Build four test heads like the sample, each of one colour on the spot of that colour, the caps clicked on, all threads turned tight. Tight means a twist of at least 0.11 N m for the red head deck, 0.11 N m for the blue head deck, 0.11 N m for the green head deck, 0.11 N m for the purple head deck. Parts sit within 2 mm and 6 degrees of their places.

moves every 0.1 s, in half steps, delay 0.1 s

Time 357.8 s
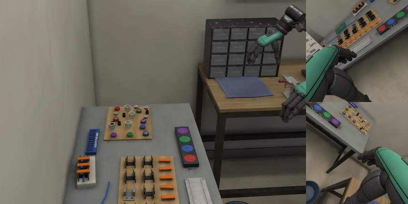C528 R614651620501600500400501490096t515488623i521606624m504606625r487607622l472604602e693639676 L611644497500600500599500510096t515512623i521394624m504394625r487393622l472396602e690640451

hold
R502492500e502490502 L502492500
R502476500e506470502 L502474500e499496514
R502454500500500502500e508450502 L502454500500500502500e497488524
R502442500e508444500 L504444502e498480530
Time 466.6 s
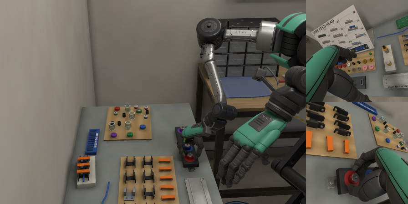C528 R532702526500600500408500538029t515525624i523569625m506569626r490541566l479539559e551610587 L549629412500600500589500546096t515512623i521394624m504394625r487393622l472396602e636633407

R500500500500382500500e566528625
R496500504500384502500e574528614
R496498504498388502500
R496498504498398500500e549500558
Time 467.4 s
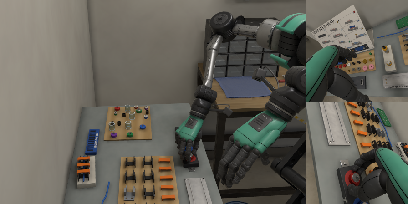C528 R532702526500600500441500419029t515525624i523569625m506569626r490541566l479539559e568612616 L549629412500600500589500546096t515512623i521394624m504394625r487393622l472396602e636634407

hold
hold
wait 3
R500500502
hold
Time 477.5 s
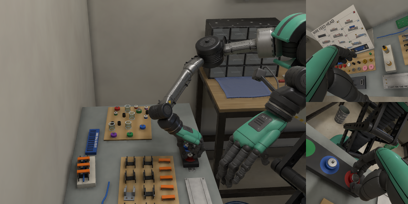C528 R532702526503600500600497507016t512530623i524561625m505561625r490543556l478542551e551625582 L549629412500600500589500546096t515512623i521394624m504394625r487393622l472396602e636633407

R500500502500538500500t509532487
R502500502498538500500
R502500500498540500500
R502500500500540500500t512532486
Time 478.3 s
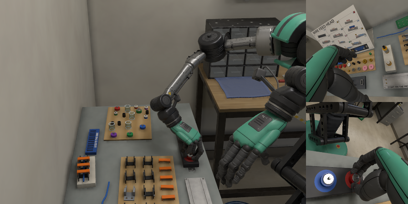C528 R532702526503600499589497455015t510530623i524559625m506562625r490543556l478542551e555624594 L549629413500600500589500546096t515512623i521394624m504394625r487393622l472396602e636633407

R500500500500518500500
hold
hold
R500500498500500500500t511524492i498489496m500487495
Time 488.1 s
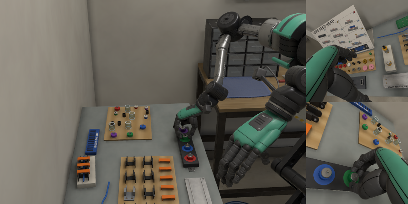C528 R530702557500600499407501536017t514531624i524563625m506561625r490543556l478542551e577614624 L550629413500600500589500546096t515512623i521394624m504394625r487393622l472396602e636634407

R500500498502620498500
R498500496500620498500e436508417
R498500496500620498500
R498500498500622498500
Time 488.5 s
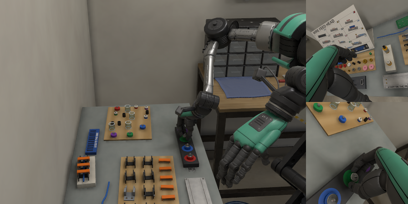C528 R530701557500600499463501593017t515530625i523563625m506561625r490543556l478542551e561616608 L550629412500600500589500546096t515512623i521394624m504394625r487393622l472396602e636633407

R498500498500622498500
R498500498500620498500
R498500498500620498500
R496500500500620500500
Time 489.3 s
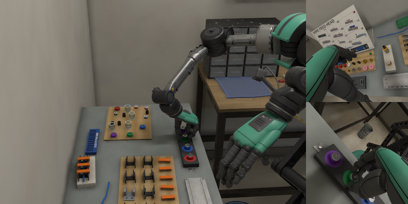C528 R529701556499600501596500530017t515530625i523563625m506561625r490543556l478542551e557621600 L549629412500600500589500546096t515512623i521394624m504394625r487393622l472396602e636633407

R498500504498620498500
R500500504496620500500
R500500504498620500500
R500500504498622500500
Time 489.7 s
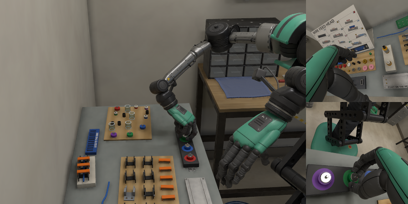C528 R529702556500600501587501450017t515530625i523563625m506561625r490543556l478542551e563620610 L549629412500600500589500546096t515512623i521394624m504394625r487393622l472396602e636633407

R502500504498622500500
R502500504498620500500
R502500504498618500500
R504500504498616500500
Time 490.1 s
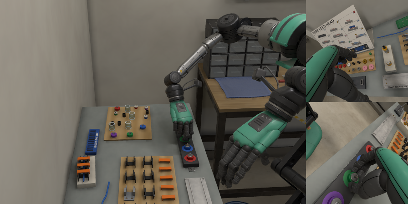C528 R529702557500600501523501403017t515530625i523563625m506561625r490543556l478542551e576616623 L549629412500600500589500546096t515512623i521394624m504394625r487393622l472396602e636633407

R504500502498600502500
R504500502498578502500
R504500500496546500500
hold
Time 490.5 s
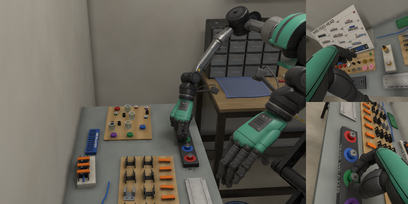C528 R529702557500600501461501408017t515531625i523564625m506561625r490543556l478542551e586610630 L549629412500600500589500546096t515512623i521394624m504394625r487393622l472396602e636633407

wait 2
Rt503515496i499491497m500495498
R504498498500498500500t501506498i500496499m500498499
R502500498500494500500t500499500i500501500m500501500
R502500498500488500500m500501500
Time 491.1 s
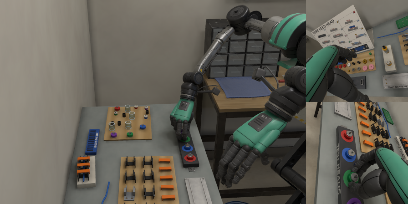C528 R529702557500600500458500409018t515530625i524564625m506562625r490543556l478542551e587609630 L549629413500600500589500546096t515512623i521394624m504394625r487393622l472396602e636633407

R502500500502476500500t501499500i499502500m500502500
R502500500502458500500t501498500i500502500m500502500
R500500500500430500500t500495500i500504500m500505500
R498498500500404500500t500496500m500505500r500500503l500500503
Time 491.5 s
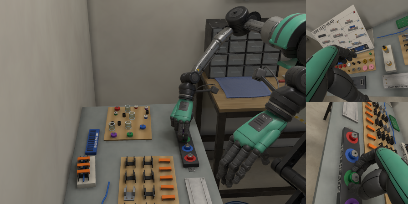C528 R529702557500600501473501404022t515528625i523566625m506564625r490543556l478542551e585611629 L550629412500600500589500546096t515512623i521394624m504394625r487393622l472396602e636633407

R498498498500388500500t500498500i500501500r500499504l501498505
R498500498500382500500r500498507l501498506e429530444
R500500498500380500500r500499504
R498498498500380500500
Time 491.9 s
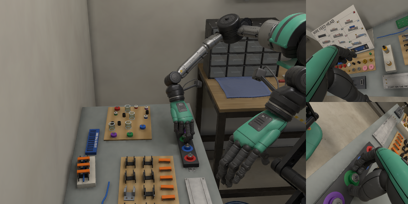C528 R529702557500600500543500410030t515524625i523569625m506569625r490542561l479540556e574617622 L549629413500600500589500546096t515512623i521394624m504394625r487393622l472396602e636633407

R500500500502380500500r500500502l500500502
R500500500502380502500
R500500500504380502500e455510434
R500500500504380502500r500499501l501499501
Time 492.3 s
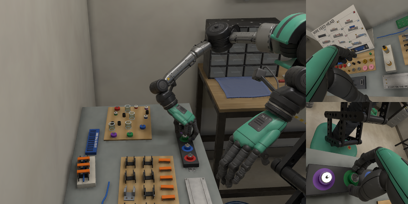C528 R529702556500600499596499471030t515524625i523568625m506569625r490541564l478540559e563621608 L549629412500600500589500546096t515512623i521394624m504394625r487393622l472396602e636633407

R500500500504380502500
R500500502502380502500r500499501
R500500502502380502500e487490479
R500500502502382502500
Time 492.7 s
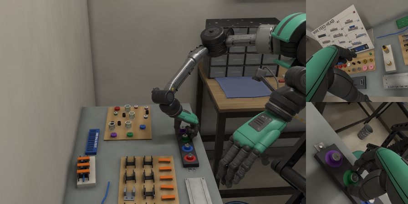C528 R530702556501600499586500550030t515524625i523568625m506569625r490540565l479539560e557622599 L549629412500600500589500546096t515512623i521394624m504394625r487393622l472396602e636633407

R500500500502382502500
R500500500502382502500
R500498500500380502500
R500500500500380502500
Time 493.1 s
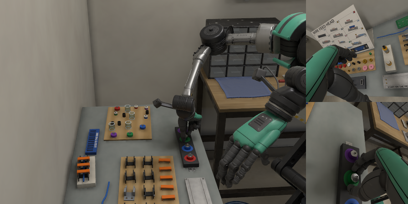C528 R529702557500600500522500597030t515524625i523568625m506569625r490540566l479539560e557619599 L549629412500600500589500546096t515512623i521394624m504394625r487393622l472396602e636633407

R500500500500382502500e529480551
R502500502502382500500
R502498502502382500500
R500498502500382502500
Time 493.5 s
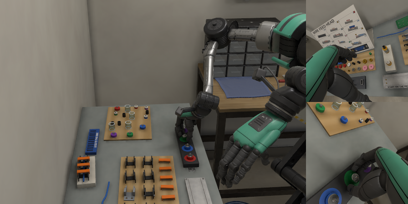C528 R529702557500600500443500582030t515524625i523568625m506569625r490540566l479539560e562616609 L549630412500600500589500546096t515512623i521394624m504394625r487393622l472396602e636634407

R500500502498382502500
R500500502500382500500
R500500502500384500500
R500500502500386500500
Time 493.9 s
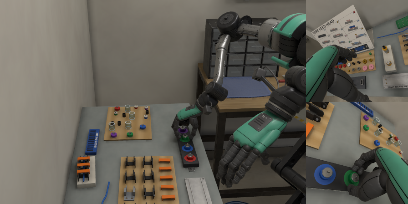C528 R530702557501600501401501515030t515524625i523568625m506569625r490540566l479539560e579614625 L549629413500600500589500546096t515512623i521394624m504394625r487393622l472396602e636634407

R498500502498402502500
R496500502498424502500
R496500502498456500500
R496500502498482500500
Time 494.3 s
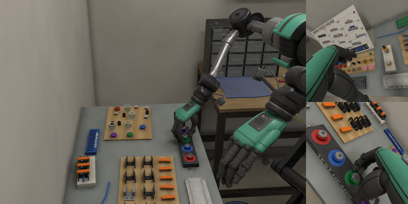C528 R530702557500600501414501449030t515524625i523568625m506569625r490540566l479539560e590612632 L550629412500600500589500546096t515512623i521394624m504394625r487393622l472396602e636634407

hold
hold
hold
R500500502500502500500t500506500i501496500m500495500
R500500502500504500500
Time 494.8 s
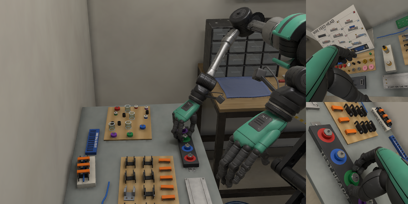C528 R529702557500600500418500442030t515524625i523568625m506569625r490540566l479539560e591612632 L549629412500600500589500546096t515512623i521394624m504394625r487393622l472396602e636634407

R500498500500506500500t500506500i500495500m500495500
R500498500500510500500t500506500i500495500m500495500
R500500500500524500500t500500499i499500500m500495500
R502500500500542500500t500503499i500498500m500499500
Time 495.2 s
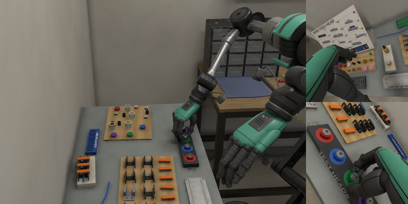C528 R529702557500600500416500446020t515529625i524564626m506563626r490540566l479539560e591612632 L549629412500600500589500546096t515512623i521394624m504394625r487393622l472396602e636634407

R502500498500574500500t501510497i499495498m500497498r500500499l500500499
R502500498498600500500t502516496i499491498m500494497r500500497l500500497
R500500498498616500500t503518495i498490497m500492496l501500497
R500498498500620500500t503519494i498490497r500500497
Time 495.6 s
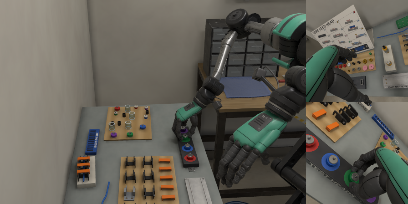C528 R530702557500600500401500489018t514531624i524564626m506563625r490540564l479539559e585613629 L550629413500600500589500546096t515512623i521394624m504394625r487393622l472396602e636634407

R498498498502620500500m500492497r500500497l501501497e402514419
R498500498502620500500t504519494
R498500500500620500500r500500497l500500498
R500500500500620498500t506519494r500501497l500500498e442514425
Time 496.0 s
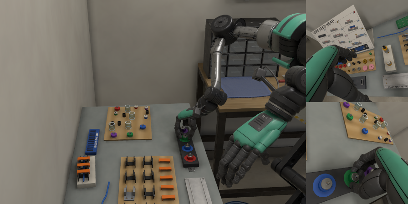C528 R530702557500600499424500565017t513531624i524563625m506562625r490540561l479540555e567616615 L549629412500600500589500546096t515512623i521394624m504394625r487393622l472396602e636633407

R498500500500620498500
R498500498500620498500r500501498l500501498
R498500500500620498500
R498500500500620496500
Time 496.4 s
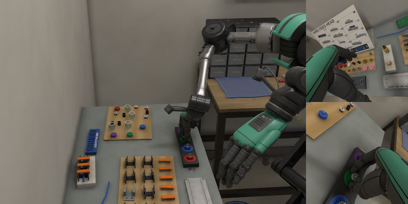C528 R530702557499600500495500600017t514530624i524563625m506562625r490541558l479540553e558619602 L550629412500600500589500546096t515512623i521394624m504394625r487393622l472396602e636634407

R498500500498622498500r500501499l500501499
R498500500498622498500e500506496
R498500502498620498500
R498500502498620498500t506519494r499501499l500501499
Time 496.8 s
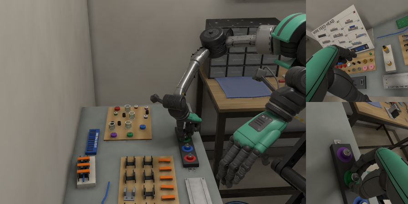C528 R529702556499600500570500571017t514531624i524563625m506562625r490542557l478541551e557622598 L549629412500600500589500546096t515512623i521394624m504394625r487393622l472396602e636633407

R500500502498620500500
R500500502498622500500
R500500502496622498500
R500500502496622500500
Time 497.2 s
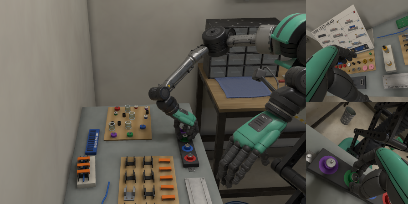C528 R529702556499600501600501497017t514530625i524563625m506562625r490542556l478542551e560623604 L549629412500600500589500546096t515512623i521394624m504394625r487393622l472396602e636633407

R500500502496620500500
R500500502498620500500
R500500502496620500500
R502500502496620500500
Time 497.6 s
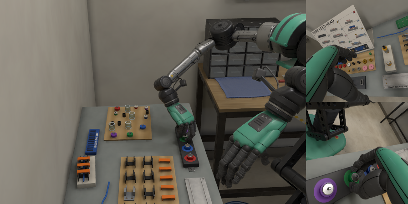C528 R529702557500600501566501425017t514530625i524563625m506562625r490542556l478542551e570619617 L549629412500600500589500546096t515512623i521394624m504394625r487393622l472396602e636633407

R502500502498618500500
R502502504498614500500
R502500502498596502500
R502500502498576502500
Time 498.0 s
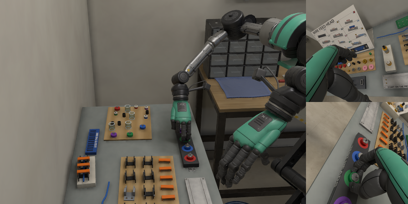C528 R529702557501600501492501400017t514531624i524563625m506562625r490542556l478542551e582612628 L549629412500600500589500546096t515512623i521394624m504394625r487393622l472396602e636633407

R502500500498546502500
Rt507519494m499491496r500501500
hold
hold
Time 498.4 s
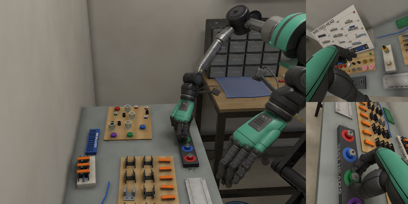C528 R529702557500600501458501409017t514531624i524563626m506562625r490543556l478542551e587609630 L549629412500600500589500546096t515512623i521394624m504394625r487393622l472396602e636633407

Rt504511497i499494498m500495498
R500500500498498500500t500502500i500499500m500499500
R500498500498494500500t499499500i500501500m500501500
R500496500500488500500t499499500i500501500m500502500
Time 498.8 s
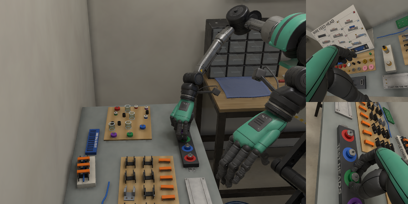C528 R529702557500600500458500409018t515530625i524564626m506562625r490543556l478542551e587609630 L549629412500600500589500546096t515512623i521394624m504394625r487393622l472396602e636633407

R500498500500476502500t500498500i500502500m500502500
R500498498500458500500t500498500i500502500m500502500
R500500500500430500500t501495500i500504500m501505500r500499502l500499502
R498498498500404500500t501496500i500502500m501504500r500497504l500499503
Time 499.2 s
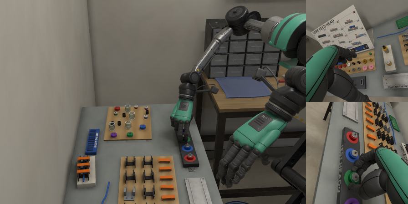C528 R529702557500600500474501404023t514528625i524567626m505565626r490543556l478542551e585610629 L549629412500600500589500546096t515512623i521394624m504394625r487393622l472396602e636633407

R498498498500388500500t501498500r500499504l501498506
R498498498500382500500r500497504l501499503e429534444
R500500498500380500500r500499506l501498503
R498498498500380502500i499500500l501499503
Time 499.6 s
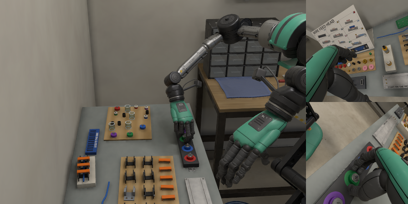C528 R529702557500600500543500410029t515525625i524569626m506569626r490541561l478540556e575617622 L549629413500600500589500546096t515512623i521394624m504394625r487393622l472396602e636633407

R500500500502380500500
R498500502502382502500r500501502
R500500500504382502500l500500501
R500500500504380502500l500500501
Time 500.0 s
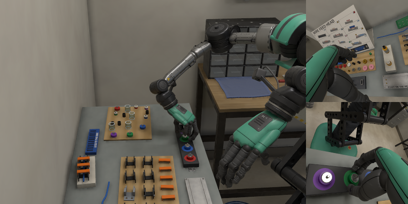C528 R529702557500600499596499471029t515525625i523569626m506569626r490540566l479539559e563622609 L549629412500600500589500546096t515512623i521394624m504394625r487393622l472396602e636634407

R500500500504380502500
R500500500502380502500
R500500500502380502500e487490479
R500500500502380502500
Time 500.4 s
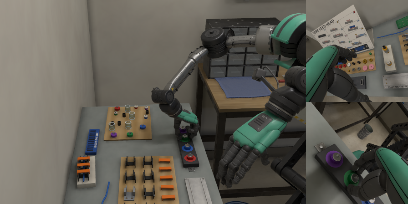C528 R529702557500600499587500550029t515525625i523569626m506569626r490541566l479539559e557623600 L549629412500600500589500546096t515512623i521394624m504394625r487393622l472396602e636634407

R500500500502380502500
R502502500502382502500
R500500502502382502500
R500498502500382502500
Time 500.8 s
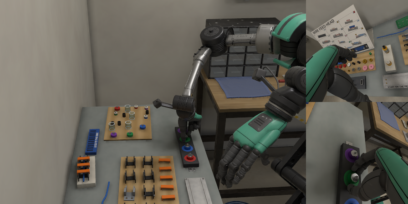C528 R530702557500600500522500598029t515525625i523569626m506569626r490541566l479539559e557621600 L549629412500600500589500546096t515512623i521394624m504394625r487393622l472396602e636633407

R500498502500382500500
R502498500500382500500e541476562
R502500500500382502500
R500500500500382502500
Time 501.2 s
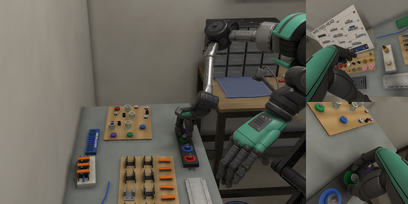C528 R529702557501600500444500583029t515525625i523569626m506569626r490541566l479539559e563617610 L549629412500600500589500546096t515512623i521394624m504394625r487393622l472396602e636633407

R500500502500382502500
R500500504500380500500
R500500504500382500500
R500500502500386500500
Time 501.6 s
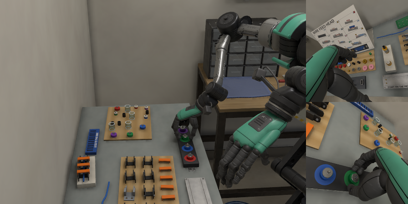C528 R529702557501600501401501515029t515525625i523569626m506569626r490541566l479539559e579614625 L549629412500600500589500546096t515512623i521394624m504394625r487393622l472396602e636633407

R498500502498404502500
R496500502496426502500
R496500502496456500500
R496500502498482500500
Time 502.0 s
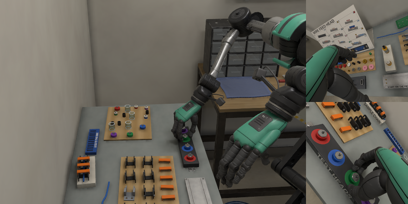C528 R530702557500600501414500450029t515525625i523569626m506569626r490541566l479539559e590611632 L550629412500600500589500546096t515512623i521394624m504394625r487393622l472396602e636633407

hold
hold
hold
Rt500506500i500494500m500494500
R500500500500502500500
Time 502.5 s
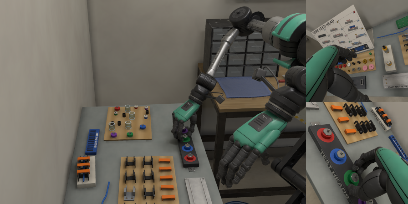C528 R529702557500600500418500443029t515525625i523569626m506569626r490541566l479539559e590611632 L549629412500600500589500546096t515512623i521394624m504394625r487393622l472396602e636633407

R500500500500506500500t500506499i500493499m500494499
R500500500500512500500t500501499i500498499m500494499
R502500500500524500500t500502499i500498499m500499499
R502500500500542500500t501509498i499495499m500497499r500500499l500500499
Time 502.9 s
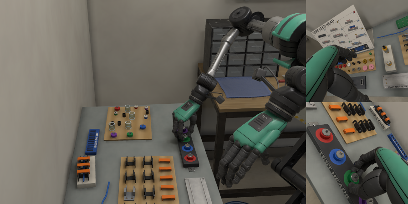C528 R529702557500600500416500446020t515528625i524564626m507563626r490541566l479539559e590611632 L549629412500600500589500546096t515512623i521394624m504394625r487393622l472396602e636633407

R502500500500572498500t501515496i499492498m499495497r500500497l501500497
R500500500500600500500i499491498m499493498
R500500498500616500500t503515496i499491497m500493497r500500497l501501497
R500500498500620500500t504516495i498490497m500493497r500500497
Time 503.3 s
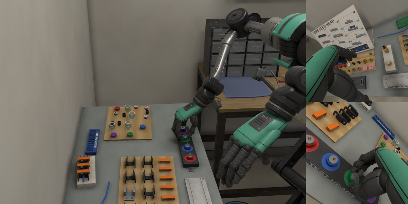C528 R529702557501600500401501488017t514530624i524563626m506562625r490540564l479539557e585613629 L550629413500600500589500546096t515512623i521394624m504394625r487393622l472396602e636633407

R500500498500620500500t504517495r500500497l500500498
R500500498500620500500r500500497l500500498e414518416
R500500498500620498500r500500497l500500498
R500500498502620498500
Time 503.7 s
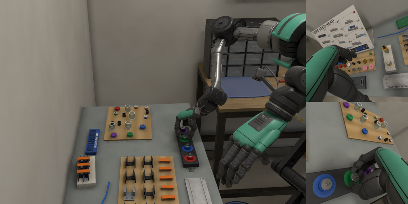C528 R530702557499600499424500565017t514530624i524562625m506562625r490540560l479540554e568617616 L549629413500600500589500546096t515512623i521394624m504394625r487393622l472396602e636633407

R500500498502620498500t505518495r500501497l500501498
R500500498500620498500
R498500500498620498500
R498500500498622498500
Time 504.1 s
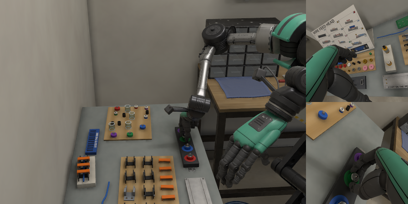C528 R530702557499600500495500600017t514530624i524562625m506562625r490541557l478541552e559621603 L549629412500600500589500546096t515512623i521394624m504394625r487393622l472396602e636634407

R498500500498622498500r500501499l500501499e493510482
R498500500498620498500
R498500500498620498500
R498500500496620498500i498490497r499501499
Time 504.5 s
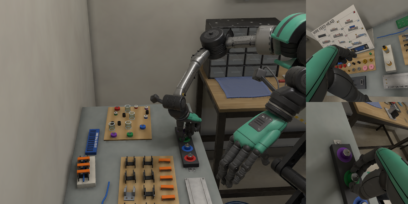C528 R529702556499600501570500571017t514530624i524563626m506562625r490542556l478542551e557624598 L549629412500600500589500546096t515512623i521394624m504394625r487393622l472396602e636633407

R498500502496622500500
R498500502496622500500
R498500502498622500500
R498500502498620500500
